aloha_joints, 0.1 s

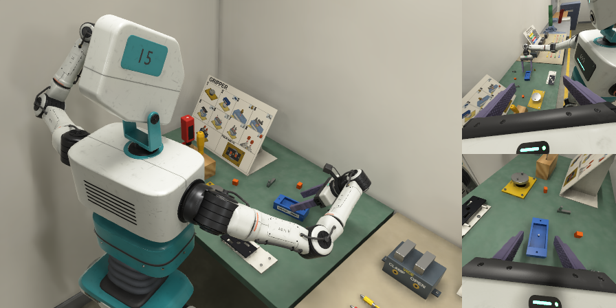R joints 46 44 -26 61 -86 96 -85, 533 -300 64, 3 70 -71, 100 -4 0, 82. L joints 74 67 -22 104 -42 93 -26, 350 206 463, 7 -86 -50, -100 -8 1, 128. Torso joints 404. Base. Camera -569 -616 1068, 71 39 -59, 51 -86 4
[1.297, 1.165, -0.390, 1.819, -0.725, 1.615, -0.451, 1.00, 0.800, 0.760, -0.451, 1.063, -1.505, 1.682, -1.489, 0.64, 0.404, 0.000, 0.000, 0.000]

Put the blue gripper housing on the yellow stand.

[1.297, 1.165, -0.390, 1.819, -0.725, 1.616, -0.451, 1.00, 0.780, 0.740, -0.462, 1.063, -1.515, 1.649, -1.496, 0.64, 0.404, 0.000, 0.000, 0.000]
